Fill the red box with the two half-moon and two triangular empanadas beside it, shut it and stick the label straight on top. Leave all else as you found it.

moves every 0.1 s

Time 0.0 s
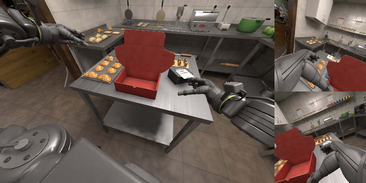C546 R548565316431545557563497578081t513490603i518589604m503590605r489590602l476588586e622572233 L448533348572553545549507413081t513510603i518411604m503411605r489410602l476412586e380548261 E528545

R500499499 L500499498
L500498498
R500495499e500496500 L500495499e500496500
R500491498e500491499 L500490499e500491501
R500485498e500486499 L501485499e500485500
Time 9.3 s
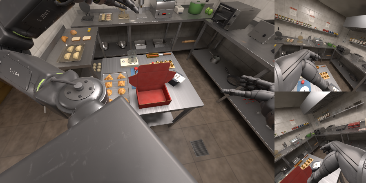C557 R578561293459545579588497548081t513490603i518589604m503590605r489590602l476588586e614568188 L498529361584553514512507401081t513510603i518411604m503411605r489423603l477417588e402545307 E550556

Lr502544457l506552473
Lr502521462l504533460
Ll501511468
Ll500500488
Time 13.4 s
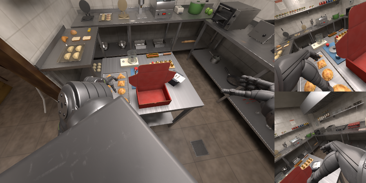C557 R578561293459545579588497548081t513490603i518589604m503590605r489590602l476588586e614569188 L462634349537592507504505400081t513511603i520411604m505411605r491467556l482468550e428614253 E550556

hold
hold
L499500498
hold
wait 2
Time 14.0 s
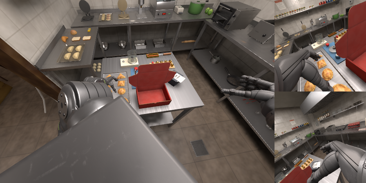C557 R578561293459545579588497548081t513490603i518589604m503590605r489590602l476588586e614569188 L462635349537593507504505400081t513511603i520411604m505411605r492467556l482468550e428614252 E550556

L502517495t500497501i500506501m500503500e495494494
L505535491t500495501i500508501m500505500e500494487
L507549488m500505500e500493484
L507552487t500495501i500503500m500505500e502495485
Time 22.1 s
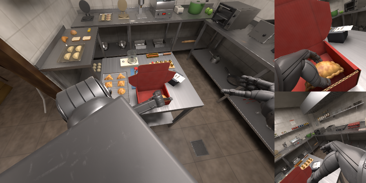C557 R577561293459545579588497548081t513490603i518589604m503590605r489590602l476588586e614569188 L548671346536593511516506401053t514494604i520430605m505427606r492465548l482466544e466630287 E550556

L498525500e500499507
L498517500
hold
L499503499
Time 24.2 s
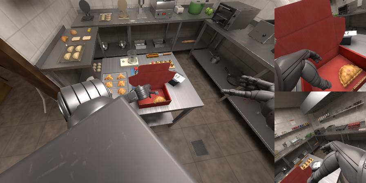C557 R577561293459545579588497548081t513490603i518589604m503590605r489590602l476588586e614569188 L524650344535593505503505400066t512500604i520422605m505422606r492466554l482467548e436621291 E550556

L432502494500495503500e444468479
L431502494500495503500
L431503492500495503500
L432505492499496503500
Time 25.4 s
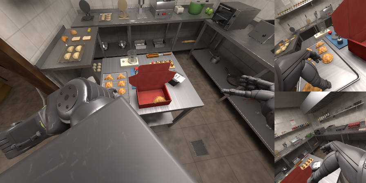C557 R578561293459545579588497548081t513490603i518589604m503590605r489590602l476588586e614569188 L456657339526596508517504402066t512500604i520422605m505422606r492467555l482467550e405590257 E550556

L439513499500496502500e507496471
L442512499500496502500e507498478
L458509499e505500485
L478504500e503501492
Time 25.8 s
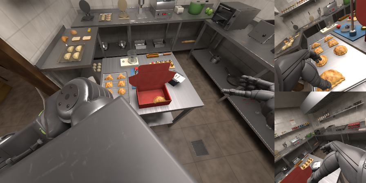C557 R578561293459545579588497548081t513490603i518589604m503590605r489590602l476588586e614569188 L437661339524597509521504402066t512500604i520422605m505422606r492467555l482467550e407588249 E550556

L493501500e502502497
Le501501499
hold
hold
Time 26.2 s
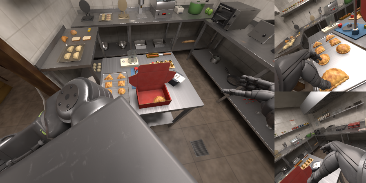C557 R578561293459545579588497548081t513490603i518589604m503590605r489590602l476588586e614569188 L436662339523597509521504402066t512500604i520422605m505422606r492467555l482467550e407588248 E550556

hold
hold
L501500499
hold
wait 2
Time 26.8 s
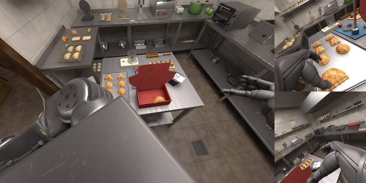C557 R578561293459545579588497548081t513490603i518589604m503590605r489590602l476588586e614569188 L436662339523597509521504402066t512500604i520422605m505422606r492467555l482467550e407589248 E550556

hold
L503511499t500502500i499498500m500498500
L506522499
L507530500
L506531500
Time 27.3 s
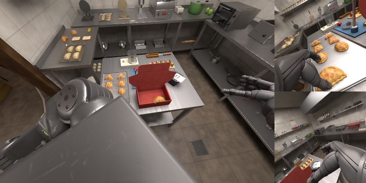C557 R578561293459545579588497548081t513490603i518589604m503590605r489590602l476588586e614569188 L437666339523597509521504402069t512502604i520420605m505420606r492467555l482467550e410593249 E550556

L504529500
L502526499
L500520499
L499514499
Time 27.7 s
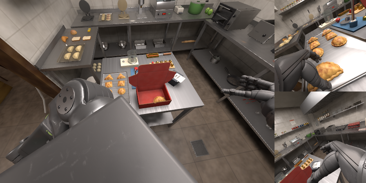C557 R578561293459545579588497548081t513490603i518589604m503590605r489590602l476588586e614568188 L438676339523597509521504402069t512502604i519420605m505420606r492467555l482467550e413599250 E550556

L499508499
hold
hold
hold
Lt500497500i500503500m500502500
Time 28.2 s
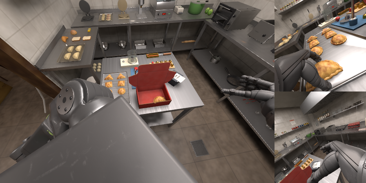C556 R578561293459545579588497548081t513490603i518589604m503590605r489590602l476588586e614569189 L438678339523597509521504402069t512502604i519420605m506419606r492467555l482467550e414600250 E550556

Lt500495500i500505500m500504500
hold
L500501500t500494500i500505500m500505500
Lt500494500i500505500m500505500
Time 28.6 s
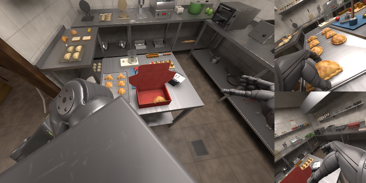C556 R578561293459545579588497548081t513490603i518589604m503590605r489590602l476588586e614569189 L438678339523597509521504402062t513499604i519426605m506423605r492467555l482467550e414600250 E550556

Lt500494500i500505500m500505500
Lt500493500i500505500m500505500
Lt500498500i501500500m500505500
Li500499500m499505500
Lm499505500
Lt500493501i500502500m499502500l500500499
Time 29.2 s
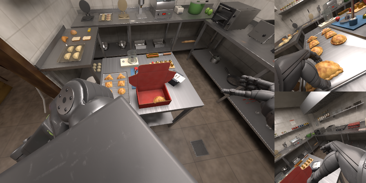C556 R578561293459545579588497548081t513490603i518589604m503590605r489590602l476588586e614569189 L438678339523597509521504402058t513498604i520427605m506427605r492467555l482467550e414600250 E550556

Lt500488501i500505500m500503500r500500498l500500498
L499501499500499500500
Lt500490500r500500497l500500498
Lm500504499l500500498
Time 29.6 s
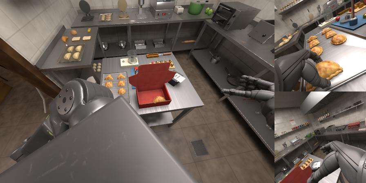C556 R578561293459545579588497548081t513490603i518589604m503590605r489590602l476588586e614569189 L438678339523597509521504402056t513496605i520429605m506427605r492467554l482467549e414600250 E550556

hold
Lr500500498l500500498
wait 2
L500491500t499490500m500503500r500499498l500499498
L501480500
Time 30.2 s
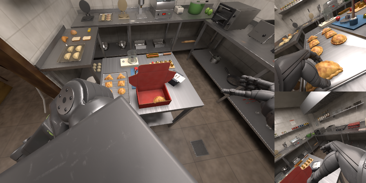C556 R578561293459545579588497548081t513490603i518589604m503590605r489590602l476588586e614569189 L438678339523597509522504402054t513496604i520429605m506428605r492467550l482466545e414600250 E550556

L509467500501502500500e489483497
L520460499500505500500e488483499
L537462500500508500500t501492500i499504500m500504500r499499499e492490504
L552467500500511500500e498501508
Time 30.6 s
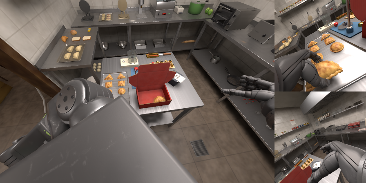C557 R578561293459545579588497548081t513490603i518589604m503590605r489590602l476588586e614569188 L444666339523597508518504402054t512495604i520429605m506428605r492466549l482466544e411595249 E550556

L561472500500513500500e501509514
L565475500500514500500e503514519
L565476500500514499500e505517524
L566478501500514499500e507520530
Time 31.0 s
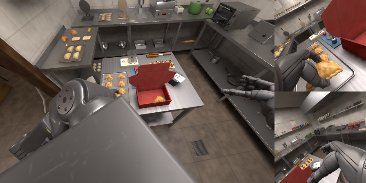C557 R578561293459545579588497548081t513490603i518589604m503590605r489590602l476588586e614569188 L465658339523597504503504400054t512495605i519429605m506428606r491465548l482466544e412600254 E550556

L566480502500514499500
L567482503500514499500
L567486505500514500500
L567490506500514500500
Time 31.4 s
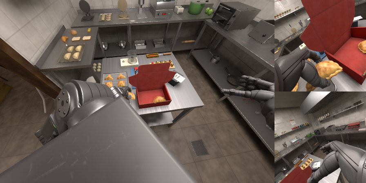C557 R578561293459545579588497548081t513490603i518589604m503590605r489590602l476588586e614569188 L488652340524597501487504401054t512495605i519429605m506428606r491465548l482466544e417609267 E550556

L566493505500514500500
L565495503500513499500
L565496500500513499500
L561498498500512499500
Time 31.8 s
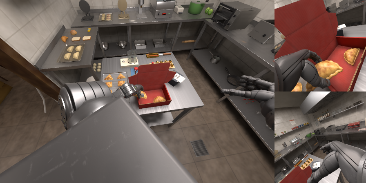C557 R578561293459545579588497548081t513490603i518589604m503590605r489590602l476588586e614569188 L507650342524597497473504404054t512495605i519429605m506428606r491465548l482466544e428618281 E550556

L543498498500509499500e527512526
L522499498
hold
hold
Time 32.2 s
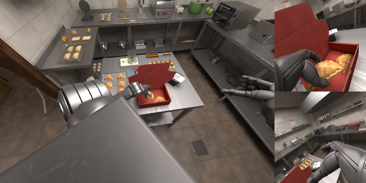C557 R577561293459545579588497548081t513490603i518589604m503590605r489590602l476588586e614568188 L521650341524597495464504407054t512495605i519429605m506428606r491465548l482466544e435621287 E550556

hold
hold
hold
L500504499500493500500
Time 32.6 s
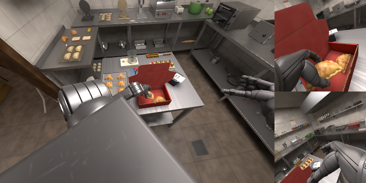C557 R578561293459545579588497548081t513490603i518589604m503590605r489590602l476588586e614569188 L521650341524597495464504407054t512495605i519429605m506428606r491465548l482466544e435621287 E550556

L500509499500486500500
L500513498500480500500
L500514498500478500500
L500514497500477500500
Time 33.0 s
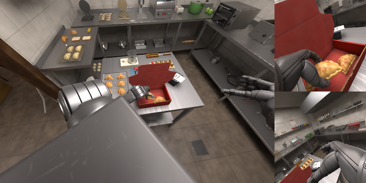C557 R578561293459545579588497548081t513490603i518589604m503590605r489590602l476588586e614569188 L521654341525597499482504402054t512495605i519429605m506428606r491465548l482466544e441625280 E550556

L499515498500477500500e523510481
L499518499500477500500e519507489
L499522499501479501500e517505491
L499531499501485501500e514504491
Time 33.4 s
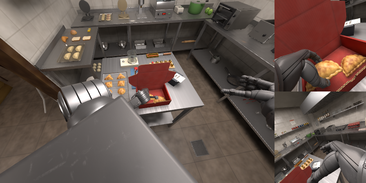C557 R578561293459545579588497548081t513490603i518589604m503590605r489590602l476588586e614568188 L521660342524597506509504400054t512495605i519429605m506428606r491465548l482466544e448628274 E550556

L499538499e505501499
L499541499e497499507
L499538499e496499509
L498530500
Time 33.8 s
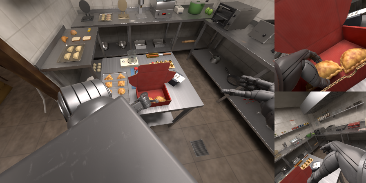C557 R578561293459545579588497548081t513490603i518589604m503590605r489590602l476588586e614569188 L521673342523597508515505401054t512495605i519429605m506428606r491465548l482466544e449628275 E550556

L499521499
L499511499
L499504499
hold
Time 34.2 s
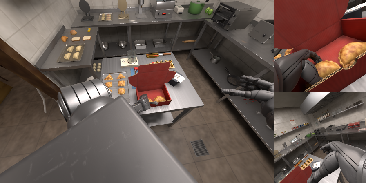C557 R578561293459545579588497548081t513490603i518589604m503590605r489590602l476588586e614569188 L521678341523597508515504401054t513495605i519429605m506428606r491465548l482466544e449628275 E550556

hold
hold
L499499500t501496500i500502500m500502500
L499495500t499500500i500500501m500501500
L500481500t500501500i500499500m500499500
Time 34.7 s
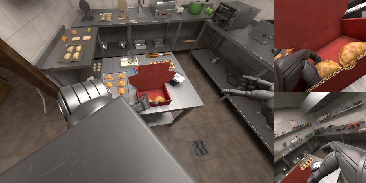C557 R578561293459545579588497548081t513490603i518589604m503590605r489590602l476588586e614569188 L521678341523597508515504401056t513496604i520428606m506428606r491465548l482466544e449628275 E550556

L500464500500501499500t500502500i500498500m500498500
L499451499500504499500t500502500i500498500m500497500
L499447499500510500500t500504500i500494500m500495500r500500501l500500501e485494516
L499454499500518500500t500503500m500495500r500500503l501502502
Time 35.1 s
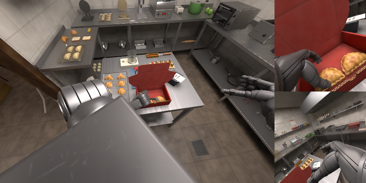C557 R578561293459545579588497548081t513490603i518589604m503590605r489590602l476588586e614569188 L521664341524597507511504401061t513498605i520426606m506424606r491465548l482466544e447627277 E550556

L499464501500525500500r500501503l501502503
L496473501500529500500r500500502l501502503
L490477502500530501500i500499500r500500502
L474481503500527503500
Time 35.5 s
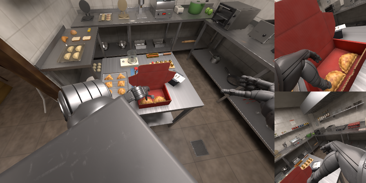C557 R578561293459545579588497548081t513490603i518589604m503590605r489590602l476588586e614569188 L519653342524597499477505403066t513500604i520422606m506421606r491466552l482468548e436621287 E550556

L458485505500523505500r500500502l500500501
L444491505500516507500l500500501
L436497505501510508500r500500502
L432501505501504508500l500500501
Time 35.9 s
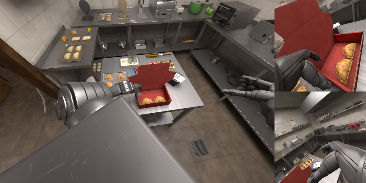C557 R578561293459545579588497548081t513490603i518589604m503590605r489590602l476588586e614569188 L501651343516599495459502409066t513500604i520422606m506421606r492466554l482468549e417606293 E550556

L431505507502500508500l500499501e460456485
L434509514502496509500r500500501
L438512523503492510500
L447514536502487510500
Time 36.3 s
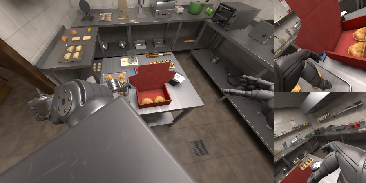C557 R578561293459545579588497548081t513490603i518589604m503590605r489590602l476588586e614569188 L481653348507600497462501408066t513500604i520422606m506421606r492466555l482467550e406593288 E550556

L457513547502483509500
L468509557502482509500
L476504562503481509500e519511535
L482499565502482509500
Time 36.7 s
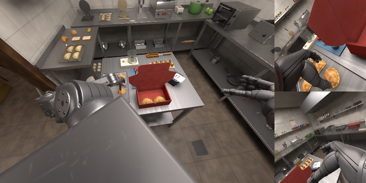C557 R578561293459545579588497548081t513490603i518589604m503590605r489590602l476588586e614568188 L469656365498600500479499402066t513500604i520422606m506421606r492466555l482467550e409595294 E550556

L485496565502483509500
L487494565502483509500
L487493564502483509500
L488492564502484509500
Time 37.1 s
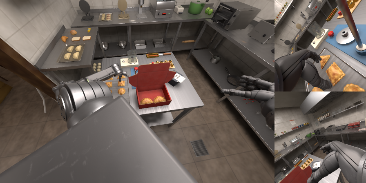C557 R578561293459545579588497548081t513490603i518589604m503590605r489590602l476588586e614569188 L463655389487599499501499400066t513500604i520422606m506421606r492466555l482467550e417597309 E550556

L489491564502484509500
L489491564503484509500
L490491560503485508500
L493493542502489506500
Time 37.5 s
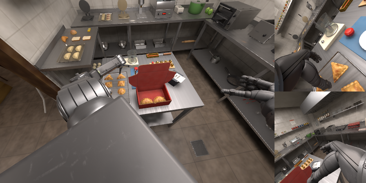C557 R578561293459545579588497548081t513490603i518589604m503590605r489590602l476588586e614568188 L459653410478597498518502402066t513500604i520422606m506421606r492466555l482467550e431597323 E550556

L497495522
hold
hold
hold
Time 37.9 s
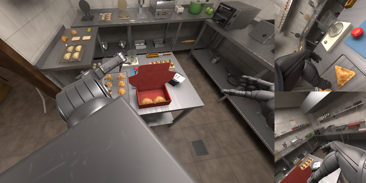C557 R577561293459545579588497548081t513490603i518589604m503590605r489590602l476588586e614568188 L458652414476597498521503402066t513500604i520422606m506421606r492466555l482467550e436597327 E550556

hold
Li500499500
Lt500502500i500497500m499498500r500500503l500500501
Lt500506500i499493500m499495500r499499522l501502512
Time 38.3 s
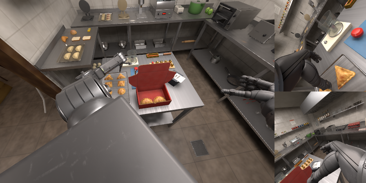C557 R578561293459545579588497548081t513490603i518589604m503590605r489590602l476588586e614568188 L458652414476597498521503402069t513501604i520419606m505420606r492466557l482467551e436597327 E550556

Lt500509499i498491499m498492500r498478543l499492532
Lt500508499m498491500r498453543l495466539
Li499497499m499494499r499451525l493448525
Lr500465505l495456506
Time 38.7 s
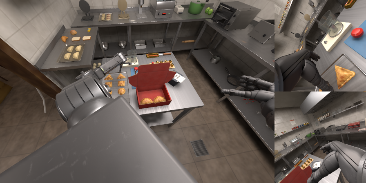C557 R578561293459545579588497548081t513490603i518589604m503590605r489590602l476588586e614568188 L458652414476597498521503402081t513510603i518411604m503411605r490422604l477429592e436597327 E550556

Lr500483498l499477495
Ll500490495
L500506498t500498501i500502501m500502501r500499499l500496498
L499518498r500501500
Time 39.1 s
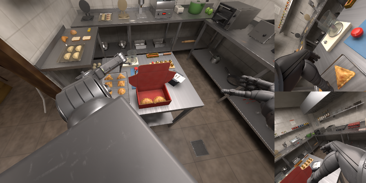C557 R578561293459545579588497548081t513490603i518589604m503590605r489590602l476588586e614568188 L458653414476597498521503402081t513510603i518412605m503411605r490412602l477415587e436597327 E550556

L499530499500501500500m500502500r500501500
L499537499
L500539499
L500538499
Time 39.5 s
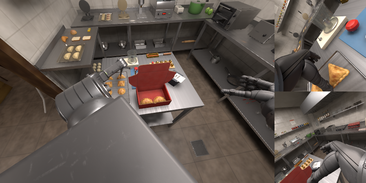C557 R578561293459545579588497548081t513490603i518589604m503590605r489590602l476588586e614568188 L458664414476597497520502402081t513508604i518413605m504413605r490412602l476414587e441601326 E550556

L500535498
L500532498
L500527498
L500520498
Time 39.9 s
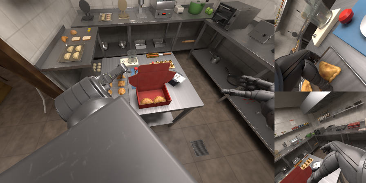C557 R577561293459545579588497548081t513490603i518589604m503590605r489590602l476588586e614568188 L458677414476597497520502402081t513508604i518413605m504413605r490412602l476414587e448605326 E550556

L500513498
hold
hold
hold
hold
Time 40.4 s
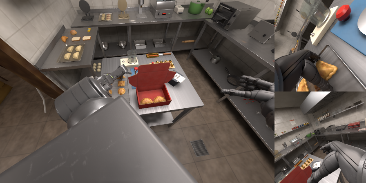C557 R577561293459545579588497548081t513490603i518589604m503590605r489590602l476588586e614568188 L458679414476597498520503402081t512508604i518413605m504413605r490412602l476414587e450606327 E550556

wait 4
Lt500493501i500505500m500505500r500505500l500504502
hold
Li500505500m500505500r500505500
Lt501494500i500505500m500505500r500505500l500502501
